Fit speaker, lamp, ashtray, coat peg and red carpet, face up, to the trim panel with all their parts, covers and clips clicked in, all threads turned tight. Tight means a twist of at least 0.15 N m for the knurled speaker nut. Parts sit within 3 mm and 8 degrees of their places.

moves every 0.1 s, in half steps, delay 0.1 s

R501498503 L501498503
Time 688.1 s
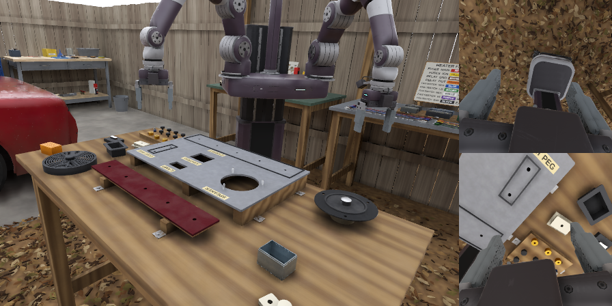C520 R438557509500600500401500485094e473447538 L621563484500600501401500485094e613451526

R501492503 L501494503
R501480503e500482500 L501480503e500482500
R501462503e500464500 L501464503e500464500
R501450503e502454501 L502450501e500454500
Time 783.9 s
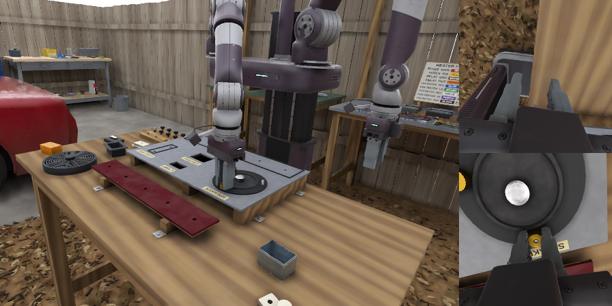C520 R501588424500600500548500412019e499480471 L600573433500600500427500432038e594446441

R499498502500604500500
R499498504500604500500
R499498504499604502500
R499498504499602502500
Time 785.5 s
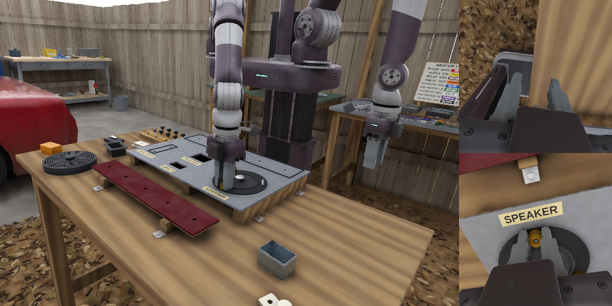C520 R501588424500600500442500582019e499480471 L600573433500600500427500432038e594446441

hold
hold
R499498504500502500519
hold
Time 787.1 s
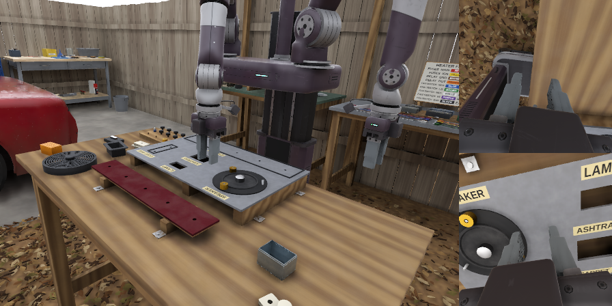C520 R486581452500600499424500564038e488459481 L600573433500600500427500432038e595446441

R445506605502462501500
R448506604502462501500e452488535
R448506604500464500500e450492538
R446506603500464500500e449496548
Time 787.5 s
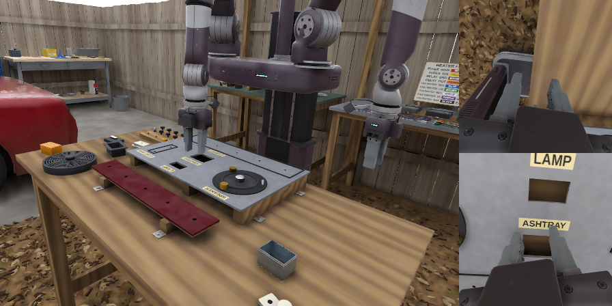C520 R475582474500600499409500541038e478456488 L600573433500600500427500432038e595446441

R444504603502462501500
R447506602503462499500
R445504601500462500500e438502564
R445504601500462500500e434504564
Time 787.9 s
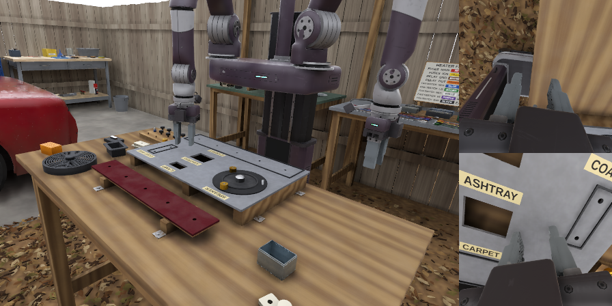C520 R464583495501600499401501516038e465456499 L600573433500600500427500432038e595446441

R443504600502462501500e432504570
R444508603501464503500e430508573
R445506601501464503500
R447506602501464503500
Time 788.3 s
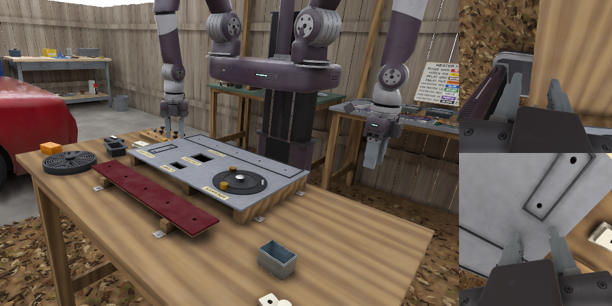C520 R452584516501600499401501488038e450457516 L600573433500600500427500432038e595446441

R448506600501464503500
R448510598502464501500
R452516589502468501500
R468530560502478501500
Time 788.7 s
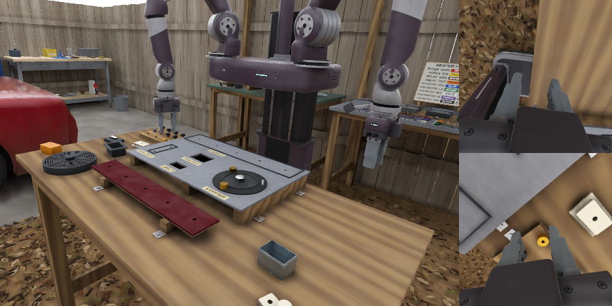C520 R442586534501600499406500466038e441458532 L600573433500600500427500432038e595446440

R483538528503488503500
R493526508
R497508501502500501500
hold
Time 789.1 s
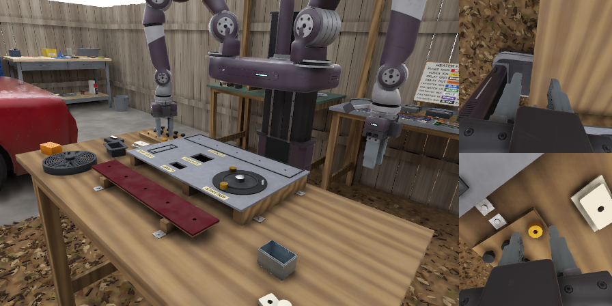C520 R439592540500600500409500459038e438465540 L600573433500600500427500432038e595446441

hold
R499508502
R499518502
R500520500
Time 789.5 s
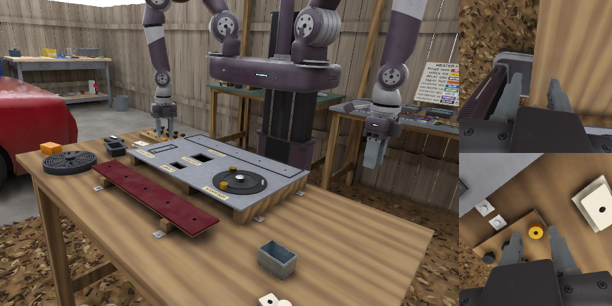C520 R439594540500600500409500459038e437467540 L600573433500600500427500432038e595446440

R502518501
R500514500
R502510501
hold
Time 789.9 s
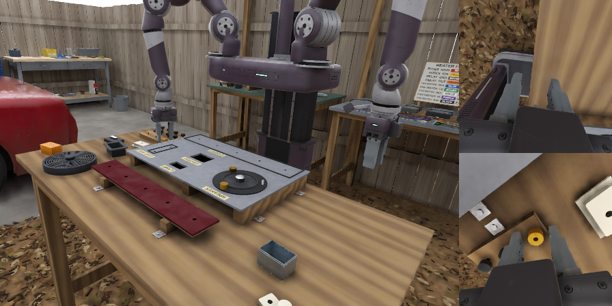C520 R439597540500600500409500459038e436470540 L600573433500600500427500432038e595446440

hold
hold
R500500500500500500462
hold
hold
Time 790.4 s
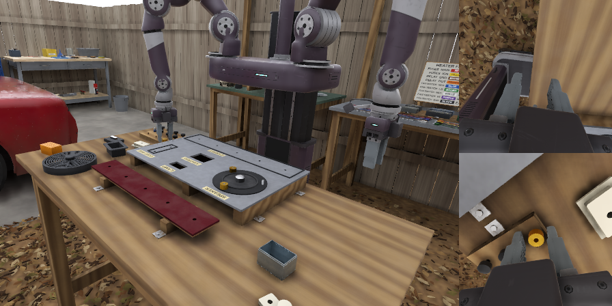C520 R439597540500600500409500459019e436470540 L600573433500600500427500432038e595446440

hold
R500486500
R500462500500498500500
R514444486500492500500
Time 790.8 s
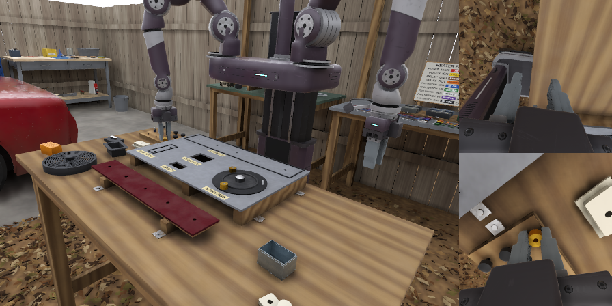C520 R439594540500600500409500459019e437467540 L600573433500600500427500432038e595446440

R534438462500482500500
R552448439500472500500
R567468423500466500500
R572486417499462497500
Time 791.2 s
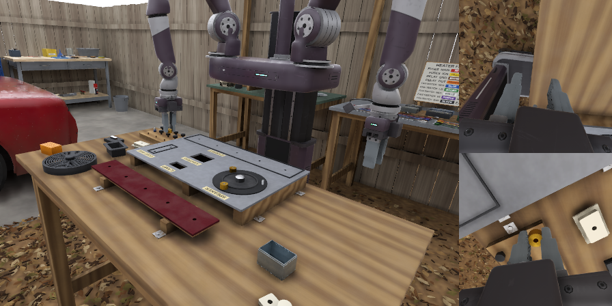C520 R449584528499600501418500443019e446457526 L600573433500600500427500432038e595446440

R572492415499460497500
R572494417497460497500
R574494417496460499500
R572494417496462499500
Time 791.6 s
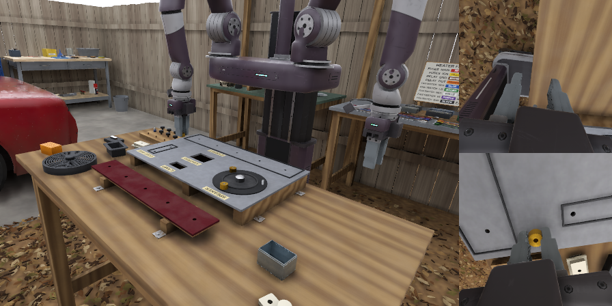C520 R464582510499600501437500422019e462455507 L600573433500600500427500432038e595446440

R572494417499462497500
R572494417499460497500
R572492417499460497500
R570494416498462499500
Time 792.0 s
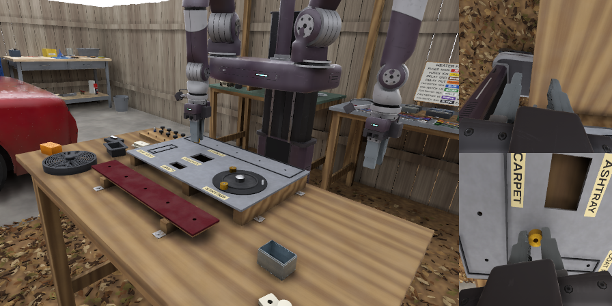C520 R480581492500600501462501408019e481454495 L600573433500600500427500432038e595446440

R567494417498462499500e570498463
R569494418498460499500e566500464
R571494414498460499500e565504472
R573494413498460499500e560510479
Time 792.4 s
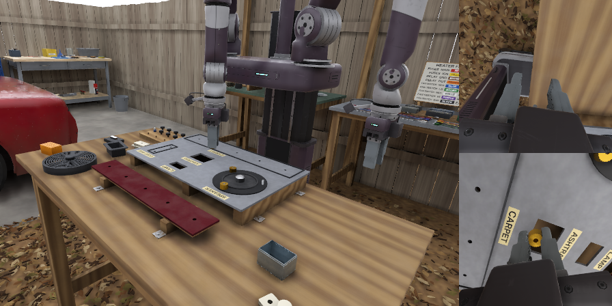C520 R495580475500600500489500401019e495454488 L600573433500600500427500432038e595446441

R575492414500460500500e555514481
R574492415500460500500e552516478
R572492415499462497500
R571494414499462497500
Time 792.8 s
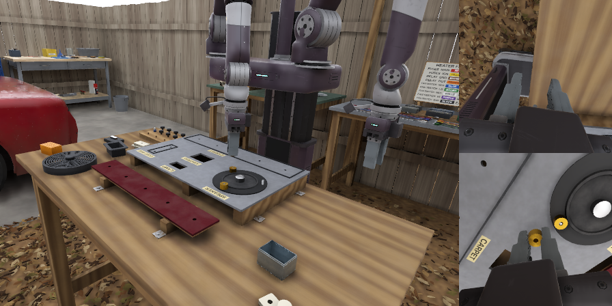C520 R511579457499600501517501401019e506457484 L600573433500600500427500432038e594446441

R572494415498460499500
R572498417498460499500
R568502420499464497500
R555514436499470497500
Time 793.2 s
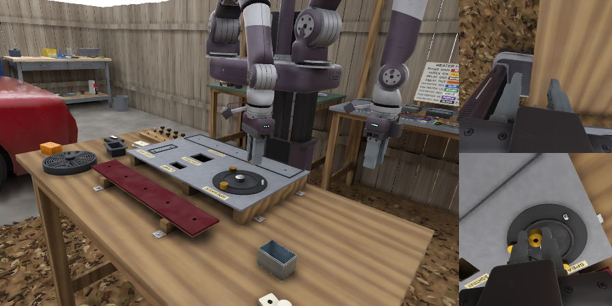C520 R526578439499600501544501410019e514465479 L600573433500600500427500432038e594446441

R535526460498482499500
R516528482496492499500
hold
R500502500498498499500
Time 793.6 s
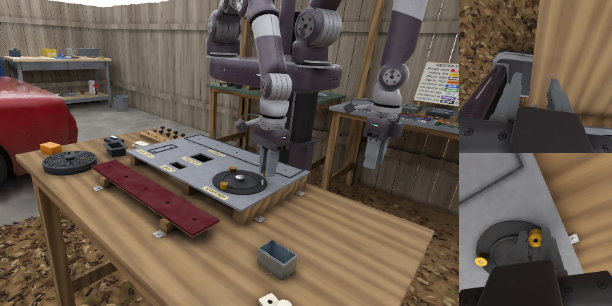C520 R530583433500600500551500414019e517473477 L600573433500600500427500432038e594446441

hold
hold
R490504498
R481508493
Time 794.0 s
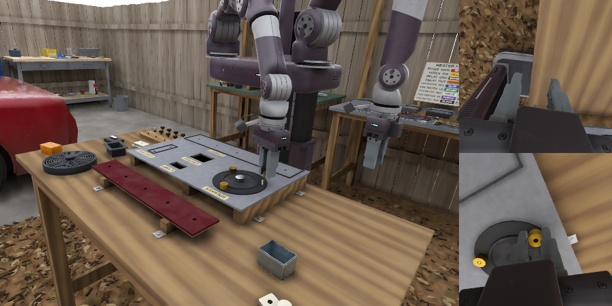C520 R530584433500600500552500415019e516473477 L600573433500600500427500432038e594446441

R483510495
R492510499
R499508502
hold
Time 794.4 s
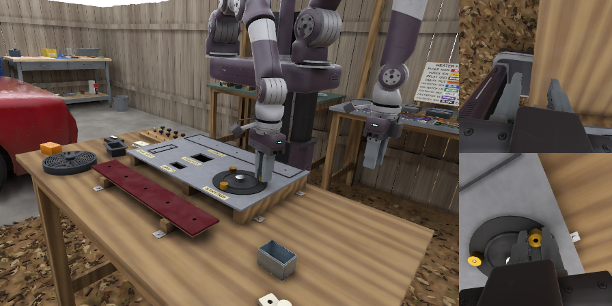C520 R528586432500600500552500414019e515475476 L600573433500600500427500432038e594446441

hold
hold
R499504502
R499512502500508500500
R499510502500544500500
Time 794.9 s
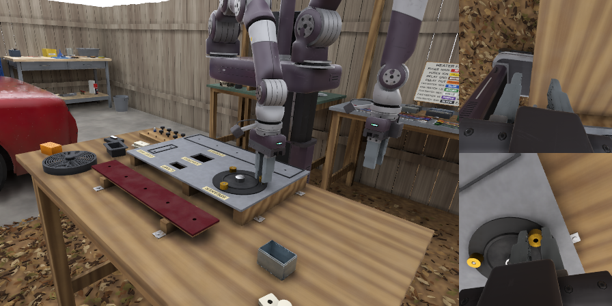C520 R528586432500600500552500414019e515476476 L600573433500600500427500432038e594446441

R499502502500582500500
R499502502500600500500
R499502502500606500500
R499502502500606500500
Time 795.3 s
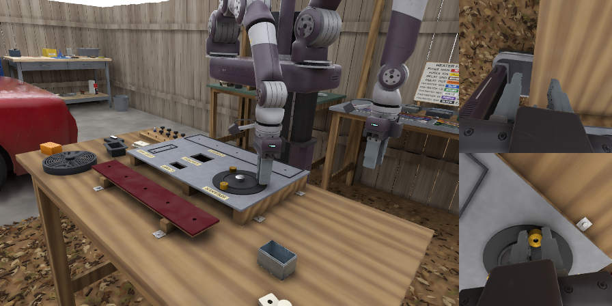C520 R528587432500600500496500400019e515477476 L600573433500600500427500432038e594446441

R499502502500606500500
R499502502500608500500
R499502502500606500500
R499502502499608502500
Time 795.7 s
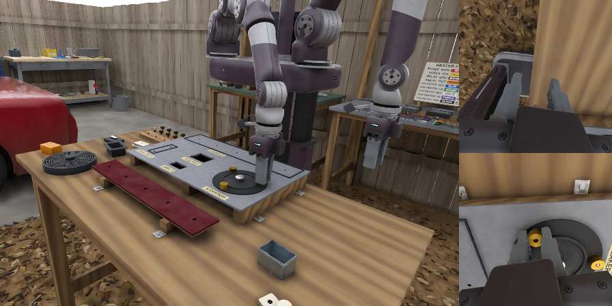C520 R528587432500600500427500432019e515477475 L600573433500600500427500432038e594446441

R499502502499606502500
R499502502498608499500
R499500502498606499500
R499500502500606500500
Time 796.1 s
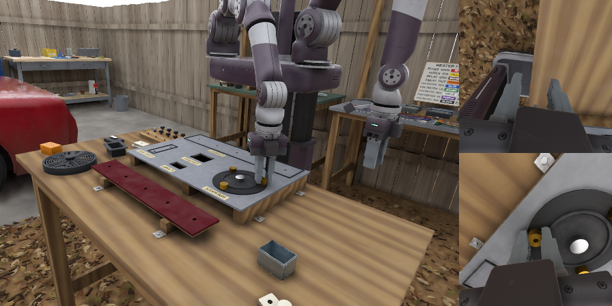C520 R528587432500600500400500501019e515477476 L600573433500600500427500432038e594446441

R499500502500606500500
R499500502500606500500
R499500502500606500500
R499500502499604502500
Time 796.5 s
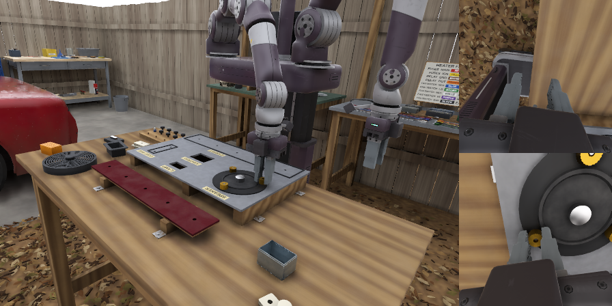C520 R528587432500600500430500571019e515477475 L600573433500600500427500432038e594446441

R499500502499604502500
R499500502500606500500
R499500502498606499500
R499500502498604499500
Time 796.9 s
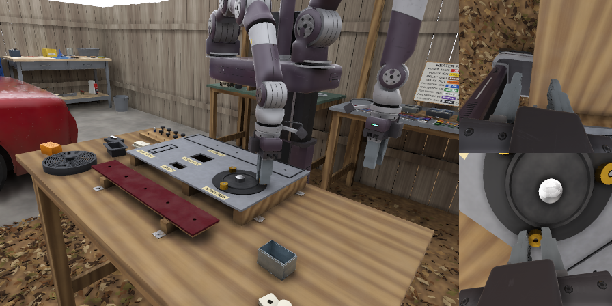C520 R528587432500600500500500600019e515477475 L600573433500600500427500432038e594446441

R499500502500604500500
R499500502500606500500
R499500502499598502500
R499500502499562502500
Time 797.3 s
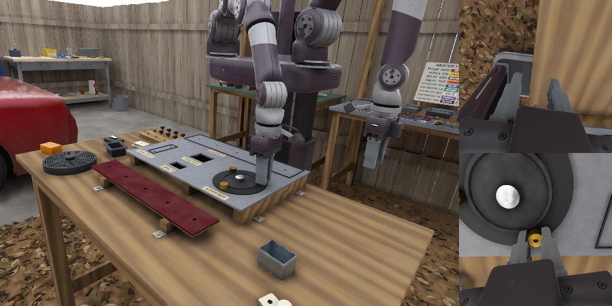C520 R528587432500600500569499572019e515477475 L600573433500600500427500432038e594446441

R499498502500524500500
hold
hold
R499500502498500499511
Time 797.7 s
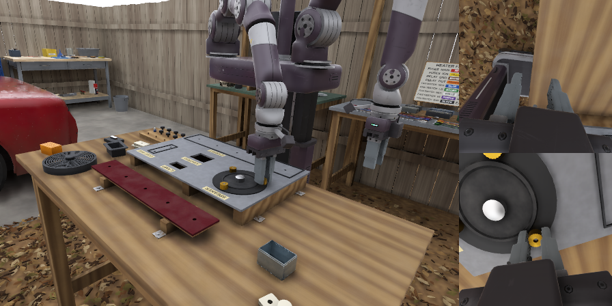C520 R528587432500600501581500558019e515477475 L600573433500600500427500432038e594446441

hold
hold
R499498502
R499498502500492500500
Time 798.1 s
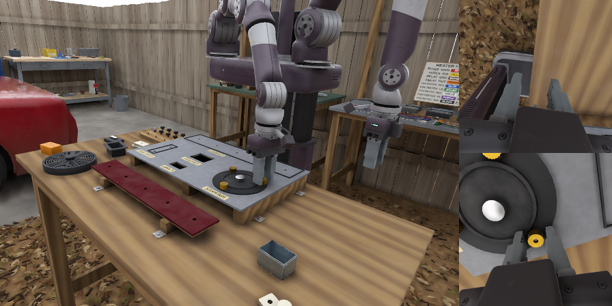C520 R528588432500600500581500558030e515477475 L600573433500600500427500432038e594446441

R499498502500456500500
R499498502500416500500
R499498504500398500500
R499498504500394500500
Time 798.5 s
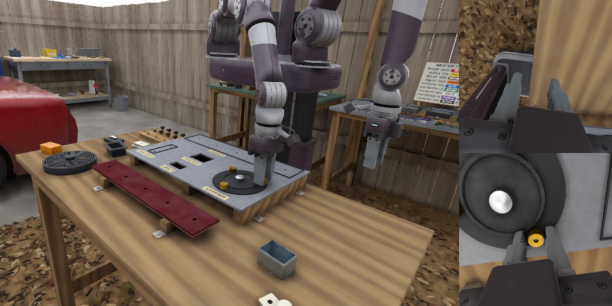C520 R528588432500600500551500586030e515477475 L600573433500600500427500432038e594446441

R499498502500392500500
R499498502500392500500
R499498502500394500500
R499498502500394500500
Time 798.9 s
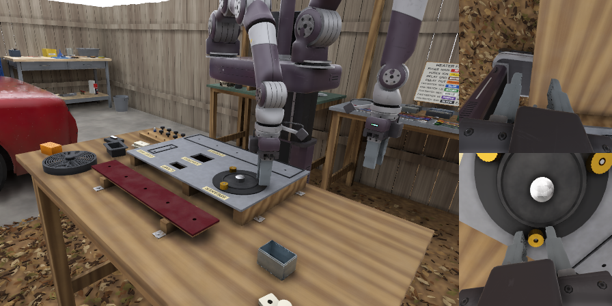C520 R528587432500600500475500597030e515477476 L600573433500600500427500432038e594446441

R499500502500394500500
R499500502502392501500
R499498502502394501500
R499498502500392500500
